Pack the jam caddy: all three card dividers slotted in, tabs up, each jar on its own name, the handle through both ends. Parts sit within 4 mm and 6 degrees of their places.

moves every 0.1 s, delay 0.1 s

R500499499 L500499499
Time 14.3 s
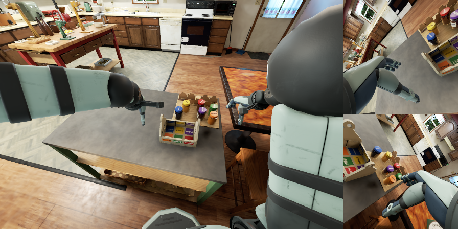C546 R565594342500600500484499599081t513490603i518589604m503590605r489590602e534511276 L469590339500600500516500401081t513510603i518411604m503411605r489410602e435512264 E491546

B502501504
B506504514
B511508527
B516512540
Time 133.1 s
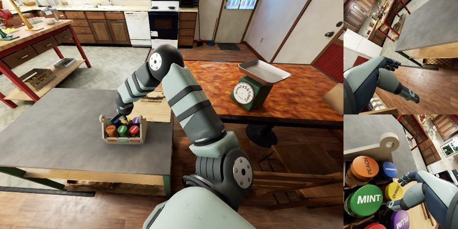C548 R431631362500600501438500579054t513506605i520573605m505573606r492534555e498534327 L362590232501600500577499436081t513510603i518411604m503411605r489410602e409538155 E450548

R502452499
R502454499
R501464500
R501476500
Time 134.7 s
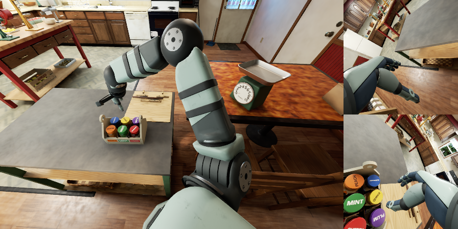C548 R431606362500600501438499579054t513506605i520573605m505573606r492534555e505523322 L362590232501600500577499436081t513510603i518411604m503411605r489410602e409538155 E450548

B510506503
B520513507
B530520510
B538526513
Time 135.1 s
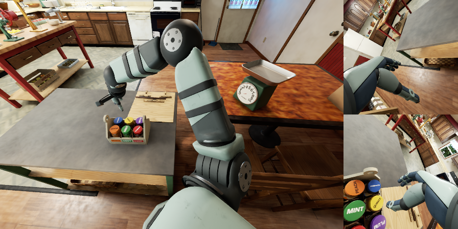C548 R430606362500600501438499579054t513506605i520573605m505573606r492534555e503524322 L361589232500600500577500436081t513510603i518411604m503411605r489410602e407538155 E450548

R497500498500501500500 B545530515
R499499498 B549532517
R501498499500500500500 B550533517
B549533517
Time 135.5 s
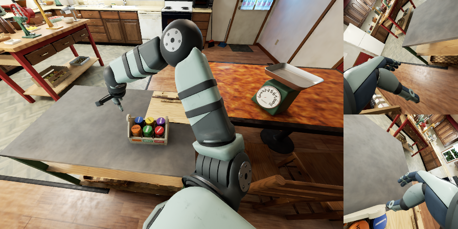C548 R431606362500600501439500579054t513506605i520573605m505573606r492534555e505524322 L362590232501600500577499436081t513510603i518411604m503411605r489410602e409538155 E450548

B546532516
B542528515
B535523512
B526518509
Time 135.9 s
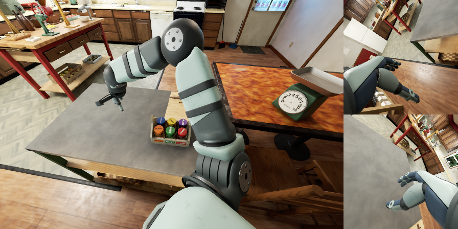C548 R432606362500600501439500579054t513506605i520573605m505573606r492534555e507523322 L363590232501600500577499436081t513510603i518411604m503411605r489410602e411538155 E450548

B517511506
hold
hold
hold
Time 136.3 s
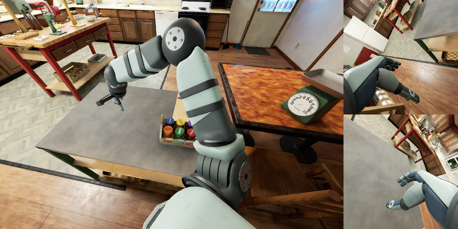C548 R432606362500600501439500579054t513506605i520573605m505573606r492534555e507523322 L363590232501600500577499436081t513510603i518411604m503411605r489410602e410538155 E450548

hold
hold
hold
hold
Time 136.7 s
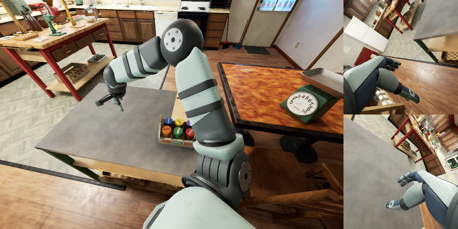C548 R431606362500600501439500579054t513506605i520573605m505573606r492534555e505523322 L362590232501600500577499436081t513510603i518411604m503411605r489410602e409538155 E450548

hold
hold
hold
hold
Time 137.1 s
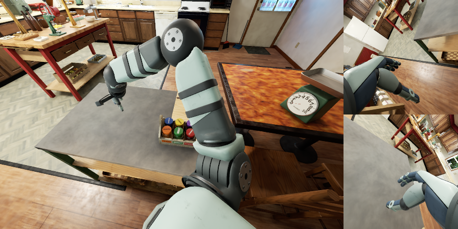C548 R431606362500600501439499579054t513506605i520573605m505573606r492534555e505523322 L362590232501600500577499436081t513510603i518411604m503411605r489410602e409538155 E450548

Lt515493502i501494498m500497500
Lt540468497i502483491m500486497r499494498
Lt550442483i503476485m500477493r498483492
Lt534424466i504474479m500471487r497478488
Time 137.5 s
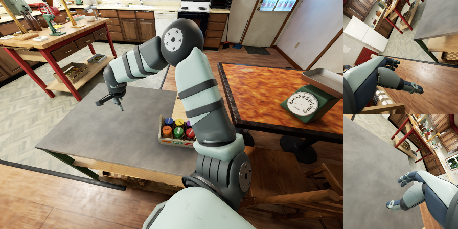C548 R431606362500600501439500579054t513506605i520573605m505573606r492534555e505523322 L362590232501600500577499436075t549486602i519398598m503398603r489404600e409538155 E450548

Lt502429461m500477487r497477484
Lr498486490
Lt483478488m500492492r499492493
Lt489493497m500495494r499495495
